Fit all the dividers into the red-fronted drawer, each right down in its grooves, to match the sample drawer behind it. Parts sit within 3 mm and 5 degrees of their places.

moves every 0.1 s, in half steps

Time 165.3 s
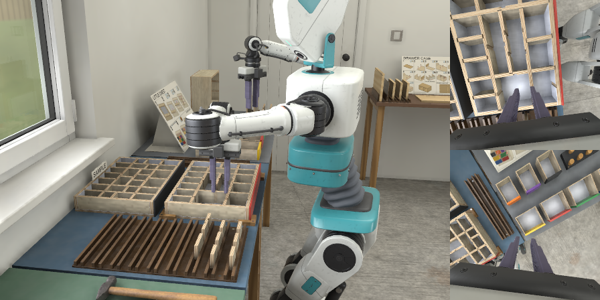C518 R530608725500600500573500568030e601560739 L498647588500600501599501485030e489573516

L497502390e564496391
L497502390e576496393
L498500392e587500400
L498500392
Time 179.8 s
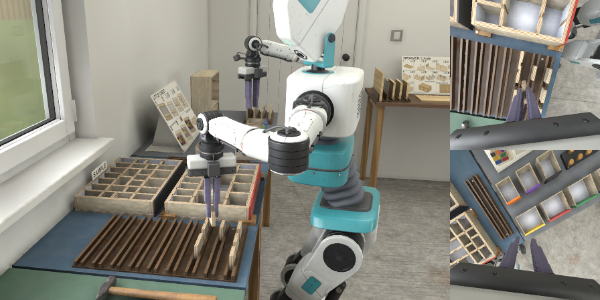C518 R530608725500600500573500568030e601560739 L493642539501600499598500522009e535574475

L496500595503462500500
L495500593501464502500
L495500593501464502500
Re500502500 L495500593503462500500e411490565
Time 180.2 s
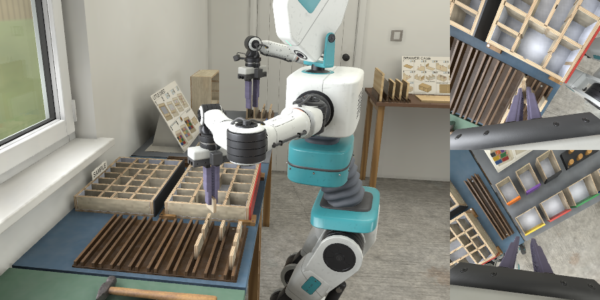C518 R530608725500600500573500568030e601560739 L492642557500600499589500545009e514572486

L495500593502462499500e418488570
L495498593500462500500e423490579
L498500594501462502500e432494582
L495500593501464502500e440496586
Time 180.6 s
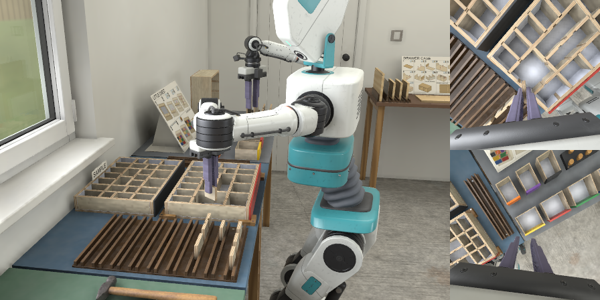C518 R530608725500600500573500568030e601560739 L490642581500600499570500572009e496570504

L495500593503464500500e450494588
Re500500500 L495500593503462500500e459496589
L495498593501462502500
L496500595501464502500
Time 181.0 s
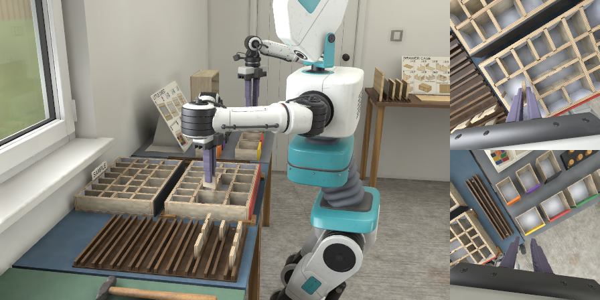C518 R530607725500600500573500568030e601560739 L489642602500600499547501588009e485569525

L497502592501464502500
L495500591503464500500
L496504588503466500500
L495510578501470502500
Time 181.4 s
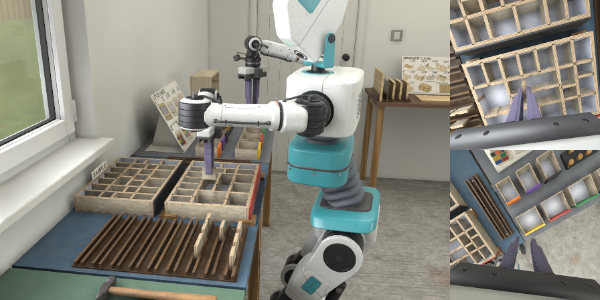C518 R530608725500600500573500568030e601560739 L488642619501600500524500597009e481570545

L499512550501480502500
L499512521
L498508504502498499500
hold
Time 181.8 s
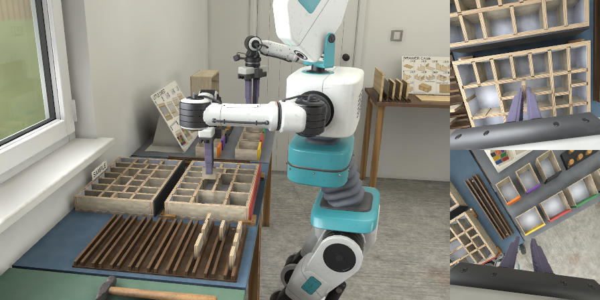C518 R530608725500600500573500568030e601560739 L488645626501600500515500599009e481572552

hold
hold
L500502500
L500508500
L500516500
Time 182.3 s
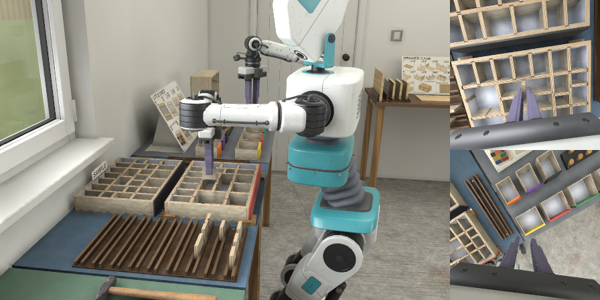C518 R530608725500600500573500568030e601560739 L488645626501600500515500599009e481572552

L500520500
L500514500
hold
hold
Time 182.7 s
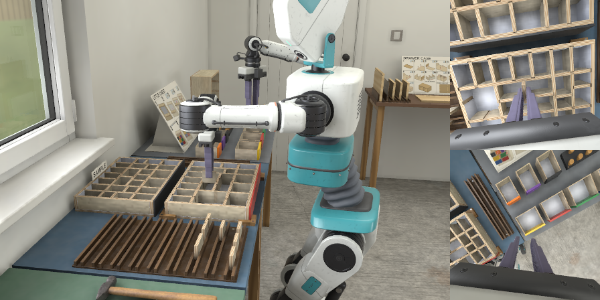C518 R530608725500600500573500568030e601560739 L488648626501600500515500599009e481574552

hold
L500520500
L500540500
L500546500
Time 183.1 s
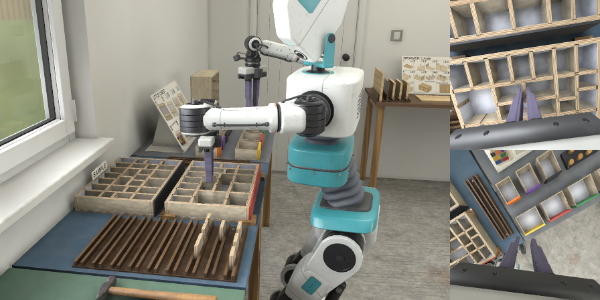C518 R530608725500600500573500568030e601560739 L488654626501600500515500599009e481576552

L500540500e501514504
L500524500
L500508500501500502500
L500502500
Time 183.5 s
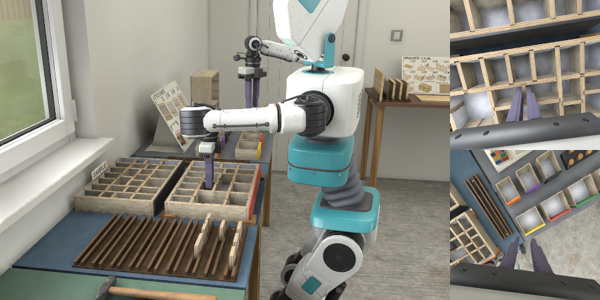C518 R530608725500600500573500568030e601560739 L488658626500600500515500599009e481578552

hold
L500502500500500500521
hold
hold
hold
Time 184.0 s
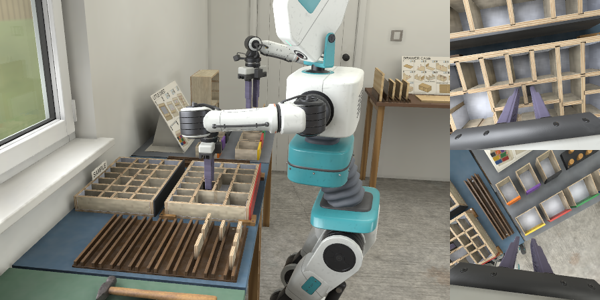C518 R530608725500600500573500568030e601560739 L487658626501600500515500599030e481578552

hold
hold
L500480500
L499460498
L496450488500508500500
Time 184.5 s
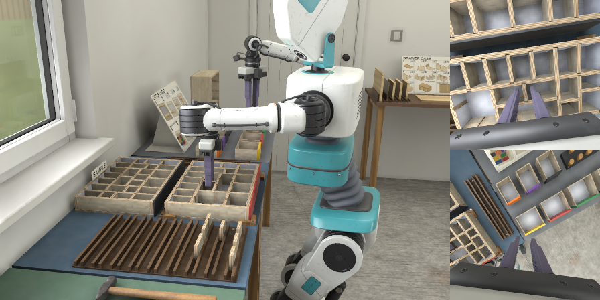C518 R530608725500600500573500568030e601560739 L487655626500600500515500599030e481576552

L491454476500516500500
L485472458498526501500
L482492448500534500500
L478500443499538498500
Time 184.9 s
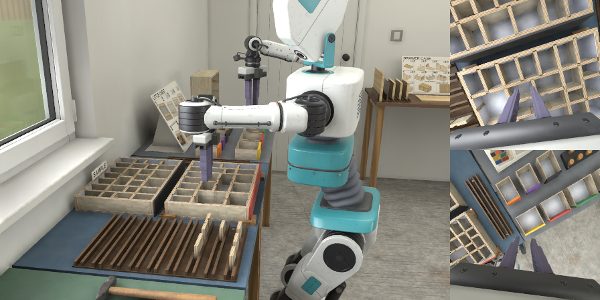C518 R530608725500600500573500568030e601560739 L485647619500600500530500595030e481572543

L478500443499538498500
L480500442500536500500
L480500442500536500500
L478500443498538501500
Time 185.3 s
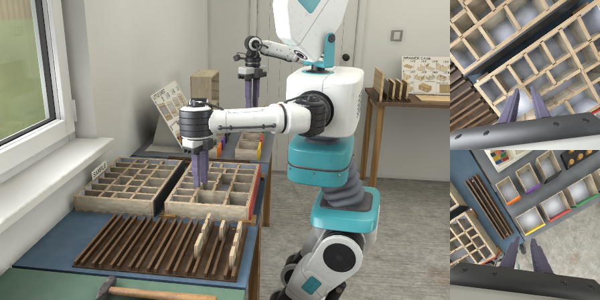C518 R530608725500600500573500568030e601560739 L480647605500600501559499581030e484572530

L478500443498538501500
L480500442499538498500
L480500442499538498500
L480500442500538500500e521494453
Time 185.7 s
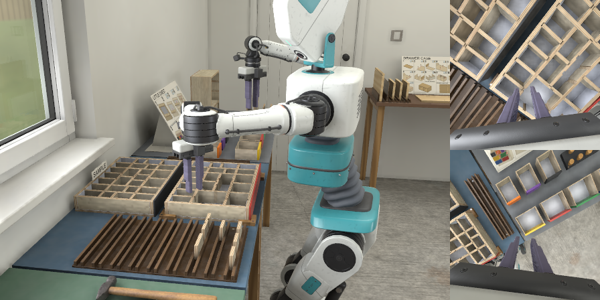C518 R530608725500600500573500568030e601560739 L475647592500600500580500560030e488573518

L480500442500536500500e522492454
L480500442500536500500
L478502443498538501500
L478500443498538501500
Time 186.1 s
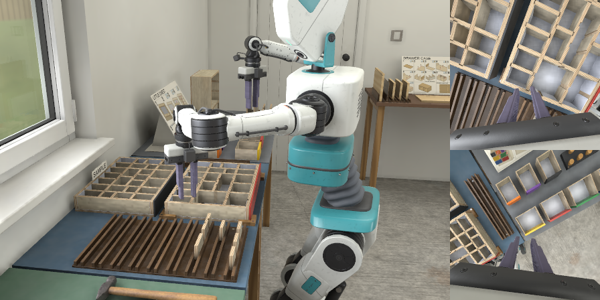C518 R530608725500600500573500568030e601559739 L471648579500600500594500535030e493572508

L480500442500538500500
L480500442500538500500
L480500442499538498500
L478500443497536500500
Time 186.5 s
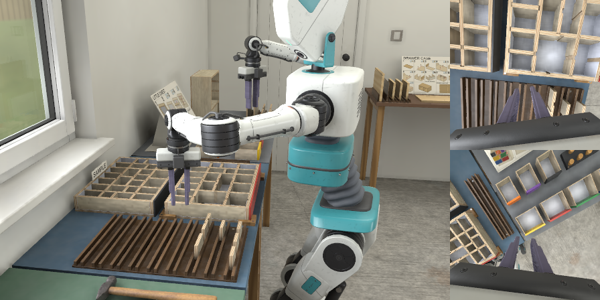C518 R530608725500600500573500568030e601559739 L467647568500600500600500509030e500572499

L478500443498536501500
L480500442500538500500
L481500444500536500500
L482500455500530500500
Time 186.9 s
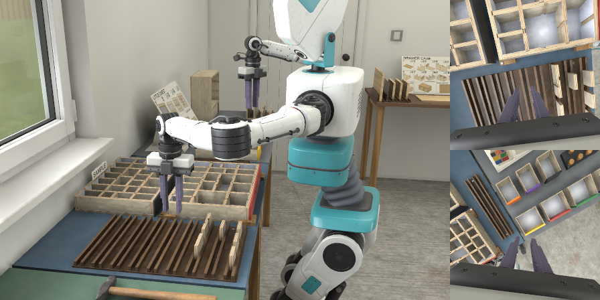C518 R530608725500600500573500568030e601559739 L462647553500600500598500478030e506573492

L488500469498522501500
L495500484
L499500496500502500500
hold
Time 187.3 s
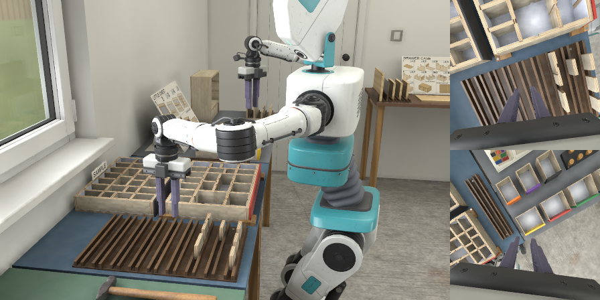C518 R530608725500600500573500568030e601559739 L461647549500600500595500468030e508573491

hold
B499500501
B494500511
B486500529
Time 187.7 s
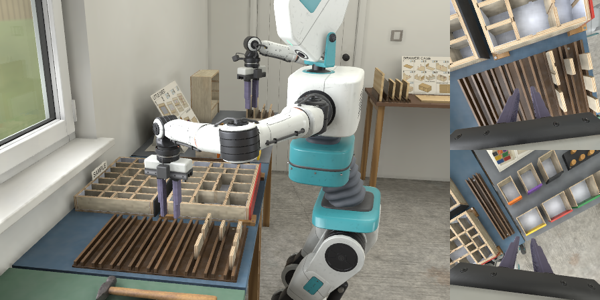C518 R528608723500600500571500570030e600559739 L463648546500600500596500471030e510573489

R500498497 L502500496500500500500 B479499544
B475499550
B477499545
B484499531
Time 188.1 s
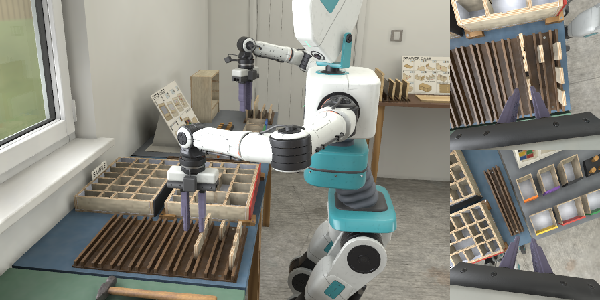C518 R522607710500600500561500579030e590559736 L483648525500600500599500484030e536573476

B494500513
R500502503 L495500504
hold
hold
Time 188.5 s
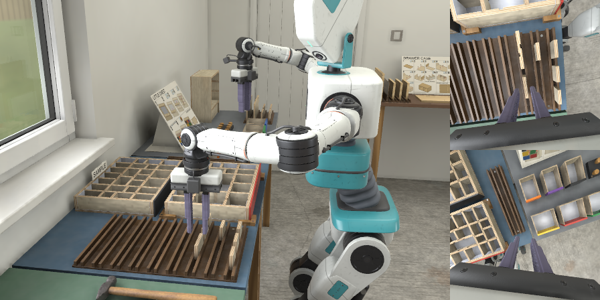C518 R521608709500600500560500580030e589559735 L483648524500600500599500485030e540573475

hold
hold
L500502500
L500512500
L503524500
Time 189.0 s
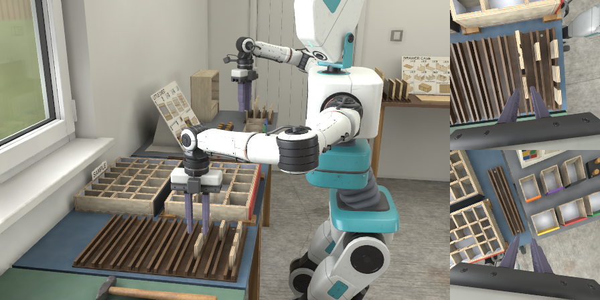C518 R521608709500600500560500580030e589559735 L483649524500600500599500485030e540573475

L501536502
L501544502
L500538500
L503528500
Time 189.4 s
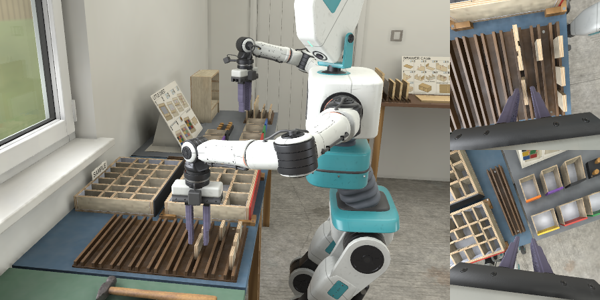C518 R521608709500600500560500580030e589559735 L484657524500600500599500485030e539575475

L502514499
L500504500
hold
L500500500500500500470
L500500500
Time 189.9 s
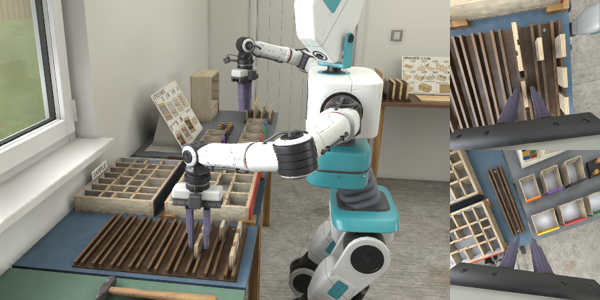C518 R521608709500600500560500580030e589559735 L484659524500600500599500485030e539576475

hold
hold
hold
hold
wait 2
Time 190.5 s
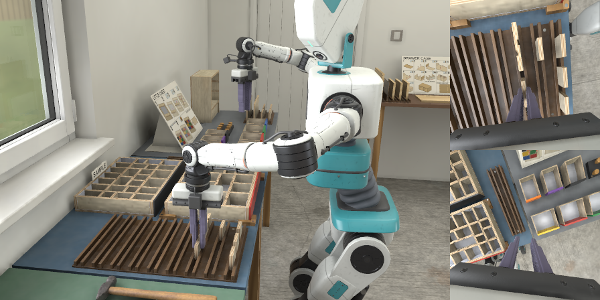C518 R521608709500600500560500580030e589559735 L484659524500600500599500485009e539576475

L500478500
L500452500
L501430504500498500500
L506422511500494500500
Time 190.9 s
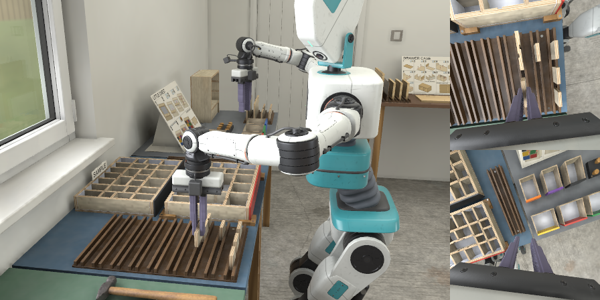C518 R521608709500600500560500580030e589559735 L484647525499600500599501486009e540574475

L511446524499482498500
L518478539499470498500
L521494549500466500500
L523498551500464500500e481492515
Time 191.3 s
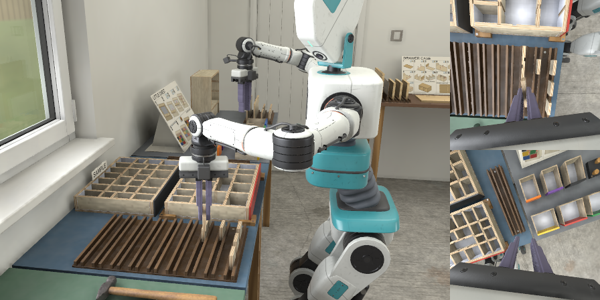C518 R521608709500600500560500580030e589559735 L488642534500600500600500509009e538572476

L524500550502464499500
L524500550502464499500
L524502553500462500500
L524502553500462500500
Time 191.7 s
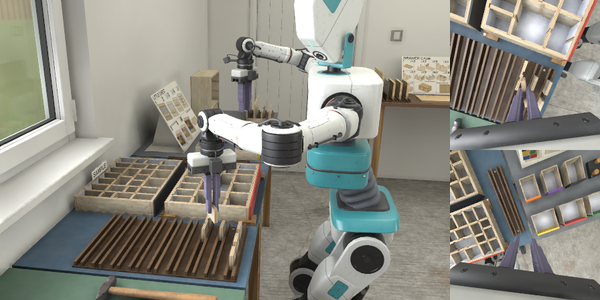C518 R521608709500600500560500580030e589560735 L493642545500600499593500537009e532571480

L523500551502464499500
L523500551503464500500
L524500550501464502500
L524500550500462500500
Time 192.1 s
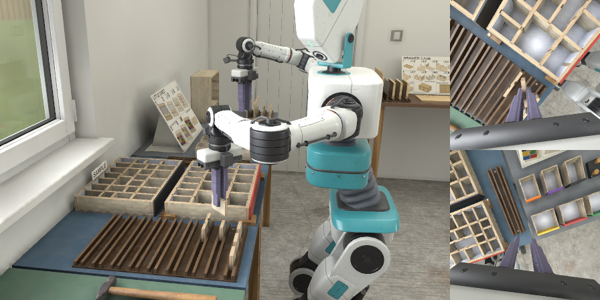C518 R521608709500600500560500580030e589560735 L498642556499600500579501561009e526571485

L523500551502462499500
L523500551502464499500e470490536
L523500551500464500500e468492541
L524498553500462500500e470498536
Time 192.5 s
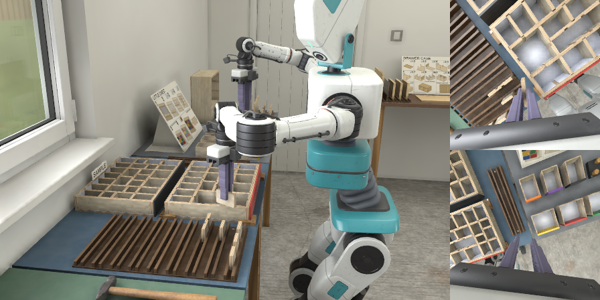C518 R521608709500600500560500580030e589560735 L503642566500600500561500579009e519570493

L525500551502462499500
L523500551500464500500
L523500551500464500500
L523500551503464500500
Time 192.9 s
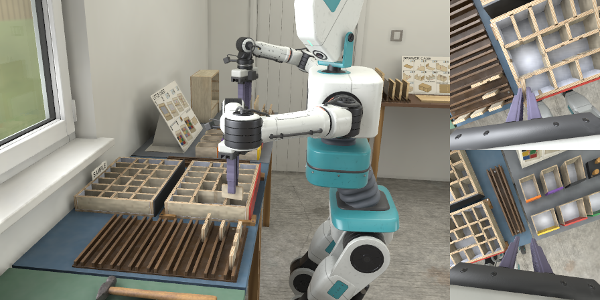C518 R521608709500600500560500580030e589559735 L508642579500600500533500594009e512570503

L522506547503466500500
L520512541500470500500
L513512526500480500500
L506510513500490500500
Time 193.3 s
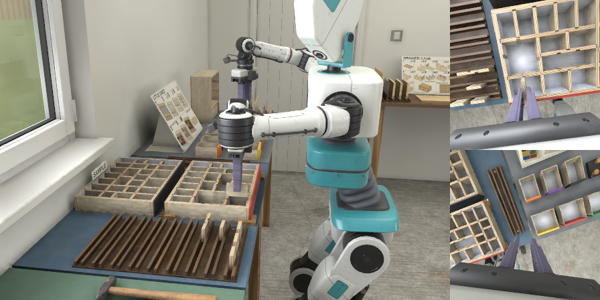C518 R521608709500600500560500580030e589559735 L512644587500600500515500599009e508572512

L502506503
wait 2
L500500500
hold
L500504500
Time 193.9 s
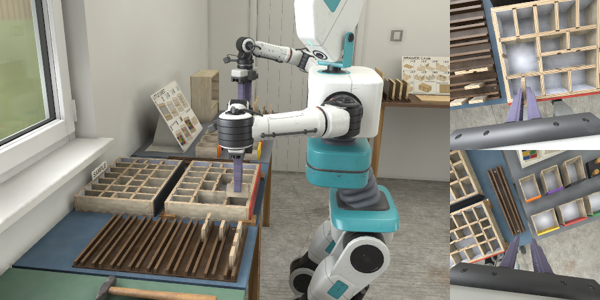C518 R521608709500600500560500580030e589559735 L512645587500600500514500599009e508572512

L500510500
L500516500
L498518501
L500512500
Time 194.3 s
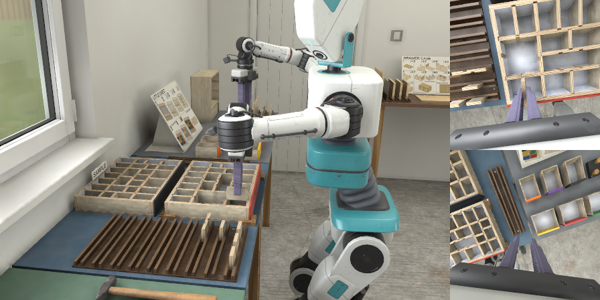C518 R521608709500600500560500580030e589559735 L512648587500600500514500599009e508574512

L500506500
L500502500
hold
L500502500
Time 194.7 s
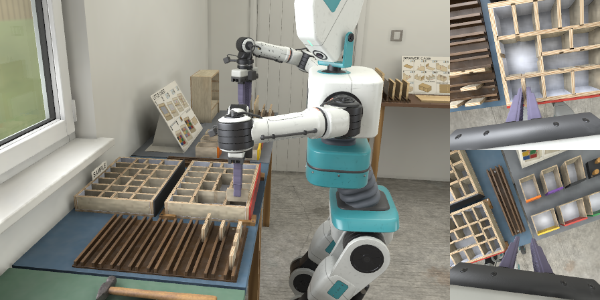C518 R521608709500600500560500580030e589559735 L512648587500600500514500599009e508574512

L500518500e500504503
L500538500e500514503
L500544500e500518503
L500542500
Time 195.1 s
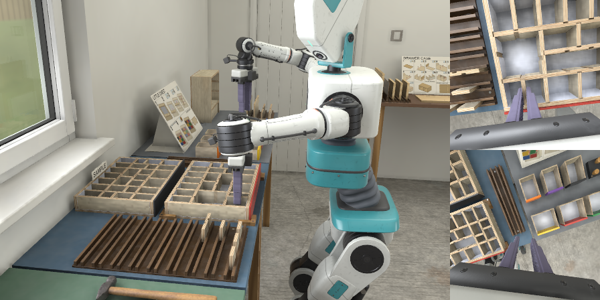C518 R521608709500600500560500580030e589559735 L512656587500600500514500599009e508577513

L500524500
hold
L500502500
hold
L500502500500500500521
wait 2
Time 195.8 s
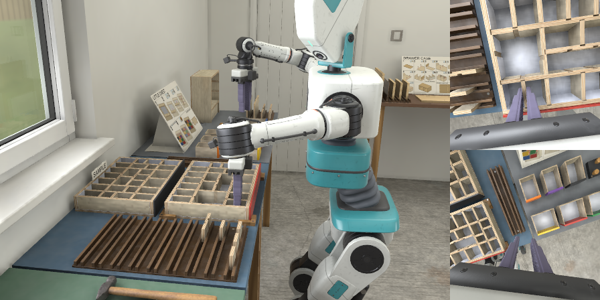C518 R521608709500600500560500580030e589559735 L512658587500600500514500599009e508578513

hold
hold
hold
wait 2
L500482500
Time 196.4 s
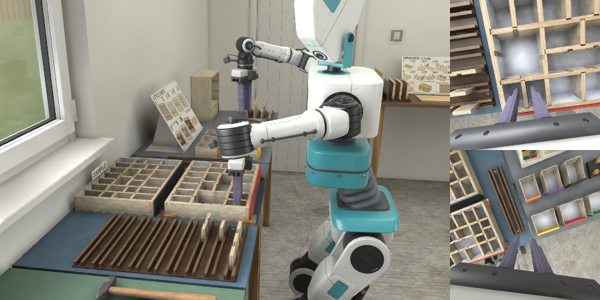C518 R521608709500600500560500580030e589559735 L512658587500600500514500599030e508579513

L499462498
L498452494500506500500
L497452487500514500500
L494470479500524500500
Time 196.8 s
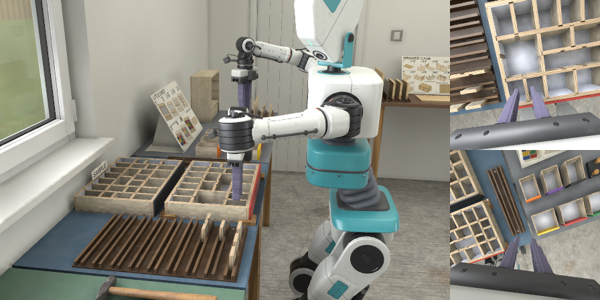C518 R521608709500600500560500580030e589559735 L512649586500600500519500598030e509574511

L490490472500532500500
L491498469499534498500
L491500469499536498500
L489502467500536500500
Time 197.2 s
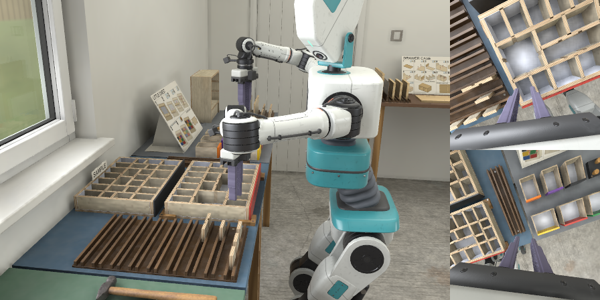C518 R521608709500600500560500580030e589559735 L510647579500600500544500590030e512573504

L489502467500536500500
L491500469500536500500
L491500469500534500500
L489500467498534501500
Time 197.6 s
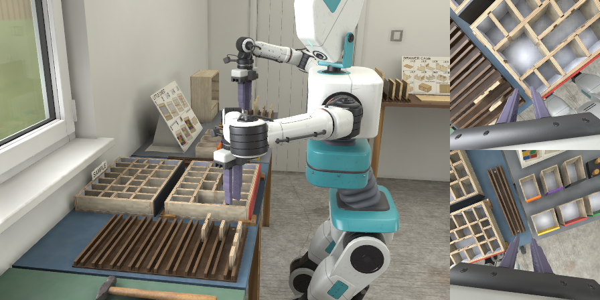C518 R521608709500600500560500580030e589559735 L507648572500600500567500574030e516573497

L489500467498536501500
L491500469500536500500e518492475
L491500469500536500500
L489500467500536500500
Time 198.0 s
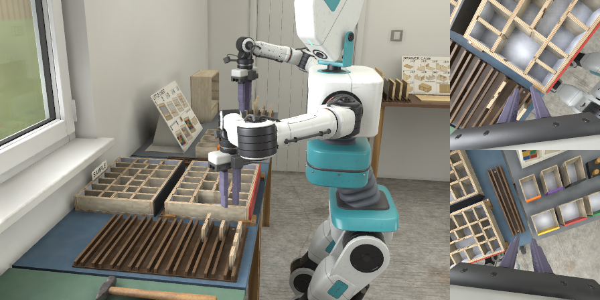C518 R521607709500600500560500580030e589559735 L505647565500600500585500553030e520572492

L489502467500536500500
L489500467500536500500
L491500469500536500500
L491500469498534501500
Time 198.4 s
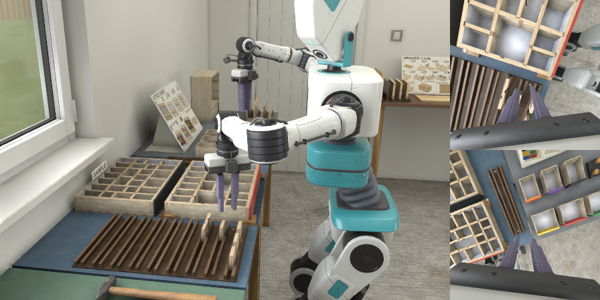C518 R521608709500600500560500580030e589559736 L503648558500600501596500527030e526572486

L489500467498534501500
L489500467499536498500
L489500470499536498500
L490506472500534500500
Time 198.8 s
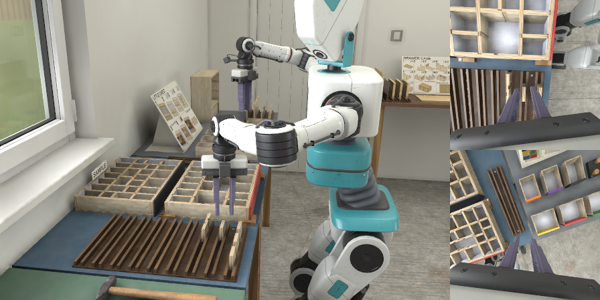C518 R521608709500600500560500580030e589559736 L501648551500600500600500504030e530572482

L492512473500528500500
L496514482500518500500
L498512494498508501500
L499506498
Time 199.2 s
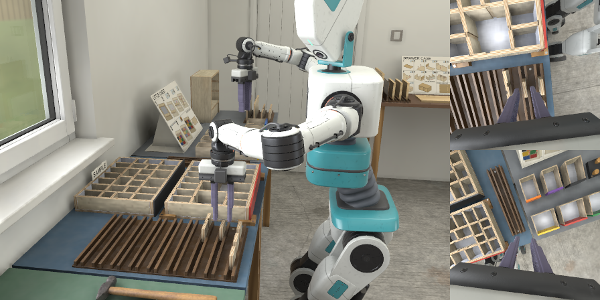C518 R521607709500600500560500580030e589559736 L500650547500600500599500486030e533573480

L500502500500500500500
hold
hold
L500506500
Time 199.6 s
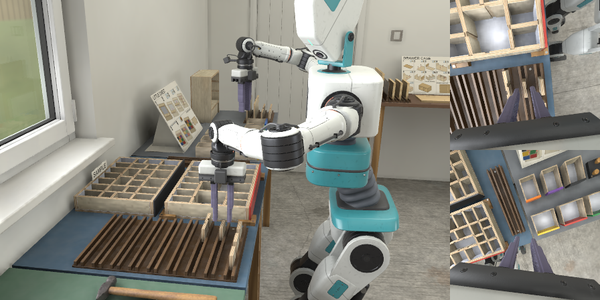C518 R521608709500600500560500580030e589559736 L500651547500600500599500485030e533573480

L500516500
L500528500
L500534500
L500528500
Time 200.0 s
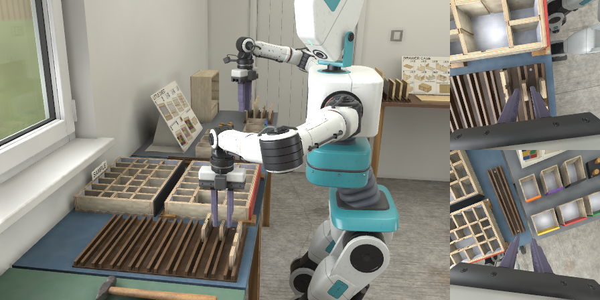C518 R521608709500600500560500580030e589559736 L500656547500600500599500485030e532575480

L500520500
L500510500
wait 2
L500500500500500500470
hold
